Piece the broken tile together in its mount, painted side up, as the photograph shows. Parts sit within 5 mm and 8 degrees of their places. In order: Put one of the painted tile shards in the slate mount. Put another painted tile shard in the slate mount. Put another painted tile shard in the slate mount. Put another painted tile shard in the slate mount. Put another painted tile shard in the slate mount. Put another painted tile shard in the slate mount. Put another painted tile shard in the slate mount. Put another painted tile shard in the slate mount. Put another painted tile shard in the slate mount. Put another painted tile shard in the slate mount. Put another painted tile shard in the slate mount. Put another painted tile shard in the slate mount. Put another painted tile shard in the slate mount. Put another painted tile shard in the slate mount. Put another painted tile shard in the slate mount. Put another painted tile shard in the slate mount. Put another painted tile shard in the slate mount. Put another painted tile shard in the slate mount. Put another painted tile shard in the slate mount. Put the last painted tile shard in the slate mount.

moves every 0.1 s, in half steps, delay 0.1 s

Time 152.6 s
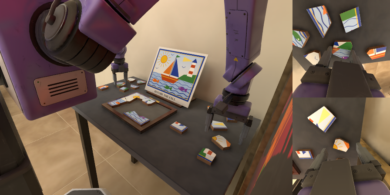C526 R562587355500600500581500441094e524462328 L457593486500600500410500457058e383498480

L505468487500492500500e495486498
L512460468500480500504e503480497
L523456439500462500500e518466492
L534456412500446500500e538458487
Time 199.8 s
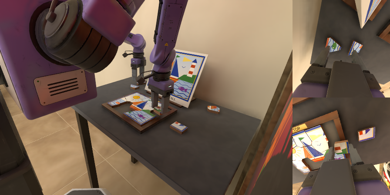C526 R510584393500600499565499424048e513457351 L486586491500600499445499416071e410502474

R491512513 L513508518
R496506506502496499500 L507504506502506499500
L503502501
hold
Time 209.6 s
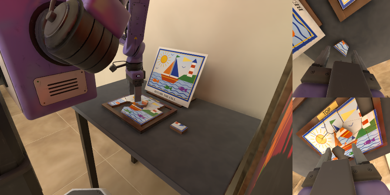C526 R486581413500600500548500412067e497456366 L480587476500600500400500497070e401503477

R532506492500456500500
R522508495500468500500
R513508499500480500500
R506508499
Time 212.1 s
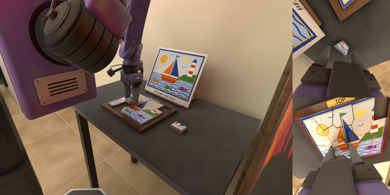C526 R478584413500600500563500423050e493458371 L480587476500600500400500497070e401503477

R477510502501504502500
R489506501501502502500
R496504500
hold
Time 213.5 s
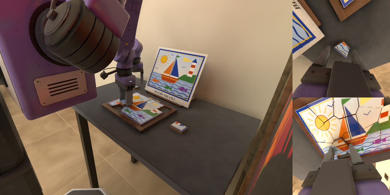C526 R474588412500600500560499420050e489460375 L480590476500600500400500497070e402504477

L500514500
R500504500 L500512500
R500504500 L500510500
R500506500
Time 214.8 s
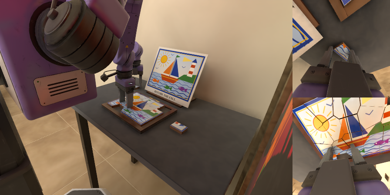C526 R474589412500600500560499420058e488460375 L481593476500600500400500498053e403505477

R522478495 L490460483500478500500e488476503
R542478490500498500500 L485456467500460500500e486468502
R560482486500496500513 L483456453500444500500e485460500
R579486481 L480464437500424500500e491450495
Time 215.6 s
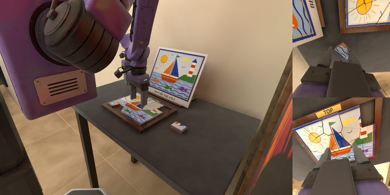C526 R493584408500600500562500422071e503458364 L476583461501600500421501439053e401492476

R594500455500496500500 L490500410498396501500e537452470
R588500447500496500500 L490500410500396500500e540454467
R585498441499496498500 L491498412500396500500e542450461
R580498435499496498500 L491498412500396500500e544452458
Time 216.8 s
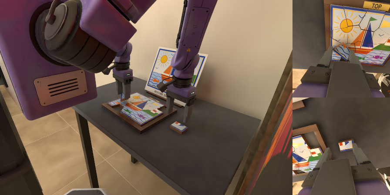C526 R529585378500600500568500426071e522460333 L469583417500600501575501434053e422466448

R509508487 L473508440499422498500
L477512454500440500500
R501502497 L482514466500456500500
L488514479498472501500
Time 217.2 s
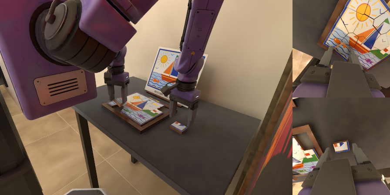C526 R531587376500600500568500426071e522460332 L465584407500600501596500471053e426461436

L495512489
L498508496500494500500
L499504498
hold
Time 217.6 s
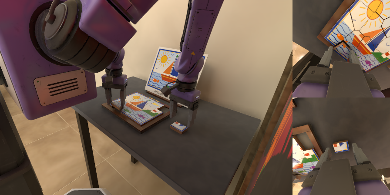C526 R531587376500600500568500426071e522460332 L464586405500600500598500480053e427461433

R500500500
hold
hold
R500504500 L498502501
R500508500 L498506501
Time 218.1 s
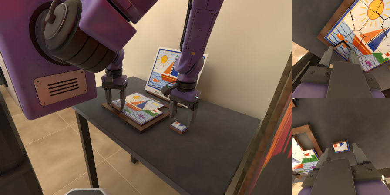C526 R531587376501600500568500426071e522461332 L464586405500600500598500480053e427461433

R500514500 L498512501
R499516503 L500514500
R499520503 L501512502
R498520501 L502508504e504508509
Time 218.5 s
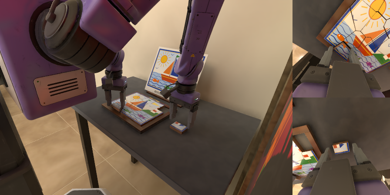C526 R531589376501600500568500426071e523462335 L464588405500600500598500480053e428462432

R500520500 L502506505499500498500e501508511
R500516500 Le501506511
R500514500 L502504504
R500510500 L500504500
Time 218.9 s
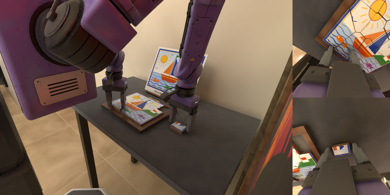C526 R531592376500600500568500427071e524463337 L464589406501600500598499480053e429463433

L500506500
R500504500500500500478 L500504500500500500510
L500502500500500500508
R500502500
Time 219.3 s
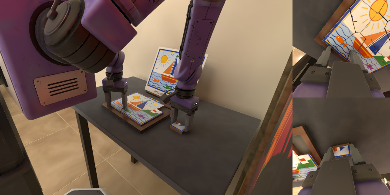C526 R531593376501600500568500426054e524464338 L465590406501600500598499480061e429463433

hold
R500500500
R500494500500500500490 L500494500
R498484501500498500500 L499486503
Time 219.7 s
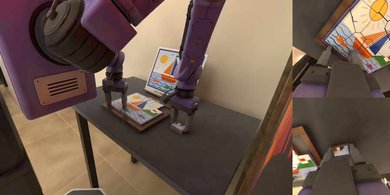C526 R531593376500600500568500427054e524464338 L465590406501600500598499480061e429463433

R498470505500492500500 L500478515
R494460511500482500500 L503474531
R489454520500468500500 L507474558
R485456529498456501500e501498464 L508476584500500500533
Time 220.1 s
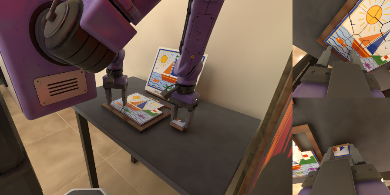C526 R530588378501600500574500433054e523461334 L465586410501600500598499480061e425462437

R483466539498442501500e509508476 L509472610
R481476546498432501500 L506464629
R479486549500424500500 L499458641
R478494552500422500500 L489454644e410506578
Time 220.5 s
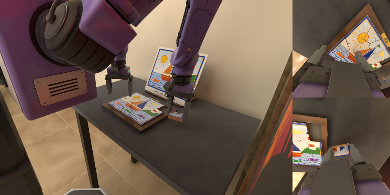C526 R527583384500600499593500463054e524463332 L466580430501600500598499480094e415462450

R478498552500420500500 L478454640e404506570
R478500552501422502500 L467454636e402506560
R478500552501422502500 L455454633e399504548
R477500550501422502500 L444452629e395504539
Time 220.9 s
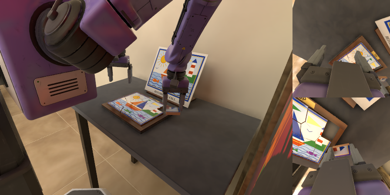C526 R523583393500600499600500507054e528468335 L462573452501600500598499480094e398463461

R477498550502420499500 L432452626e389504531
R477500550502422499500 L423454621e390508524
R480502547502430499500 L425458609e400510517
R481508540500440500500 L431464591e415510510
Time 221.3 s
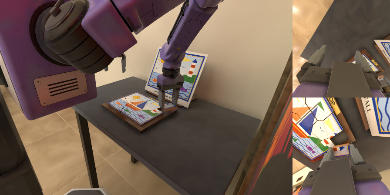C526 R520583401500600500587500549054e530472339 L450565472501600499598499480094e380464466

R487512530500454500500 L447472568501498502500e438508504
R491514519500466500500 L462478548e456506500
R495514513500480500500 L477486530
R496512506 L488490517
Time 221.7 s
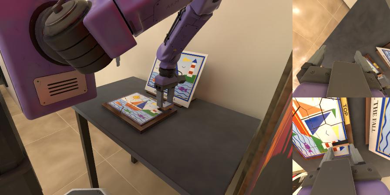C526 R518585405500600500574500567054e531476343 L443561482501600499598499481094e371465466

R497506503500496500500
hold
R500500500
L500500500
hold
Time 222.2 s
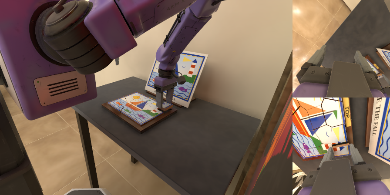C526 R518586406500600500573500569054e531476344 L442561483500600500598500481094e370465466

hold
R498504501
R498508501
R498514501
R498514501
R496512502502500499500
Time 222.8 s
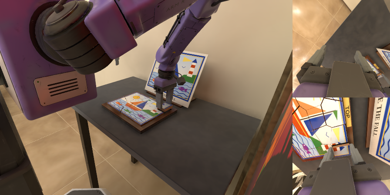C526 R517587406500600499573500569054e531477345 L442561483500600500598500481094e370465466

R495508502
hold
R496504502
R498504501
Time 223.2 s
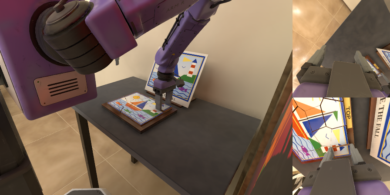C526 R517589406500600500573500568054e531477346 L442561483500600500598500481094e370465466

R498506501
hold
R500504500500500500510
R500502500500500500508
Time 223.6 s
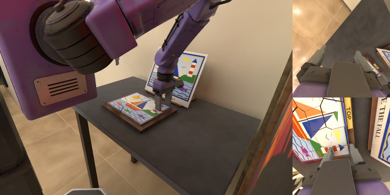C526 R516590406500600500573500568059e531478346 L442561483500600500598500481094e370465466

R500500500
R500494500
R502486499
R508476494
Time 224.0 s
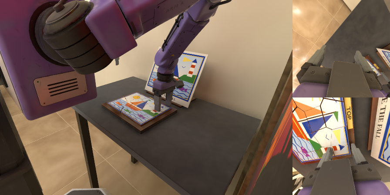C526 R516589406500600500573500568062e531477346 L442561483500600500598500481094e370465466

R518466487
R536452477e509488443
R551438468500500500532
R570420457
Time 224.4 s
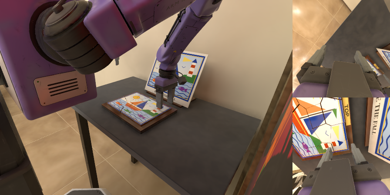C526 R520583404500600500573499569062e532475338 L442561483500600500598500481094e370465466

R581406450
R579406451
R570416455
R555436466498500501500e495500436
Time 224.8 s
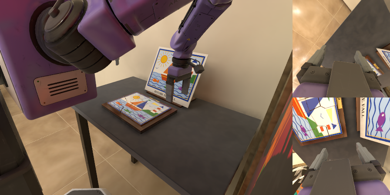C526 R532569397500600501573499569094e531472322 L442561483500600500598500481094e370465466

R539454475
R526472484
R514484492
R507492497
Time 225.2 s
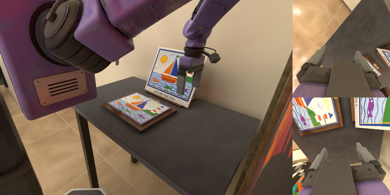C526 R539562393500600500573500569094e531473316 L442561483500600500598500481094e370465466

hold
hold
hold
hold
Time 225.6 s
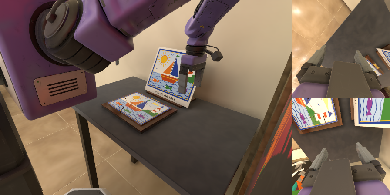C526 R539561392500600500573500569094e531472316 L442561483500600500598500481094e370465466

hold
hold
hold
hold
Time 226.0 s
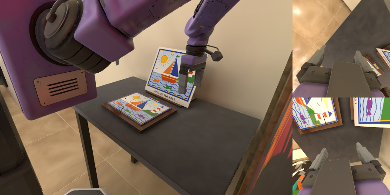C526 R539561392500600500573500569094e531472316 L442561483500600500598500481094e370465466

hold
hold
hold
hold
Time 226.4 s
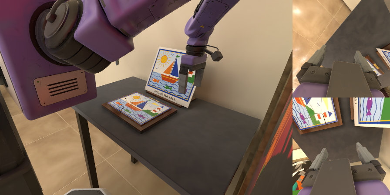C526 R539561392500600500573500569094e531472316 L442561483500600500598500481094e370465466

done
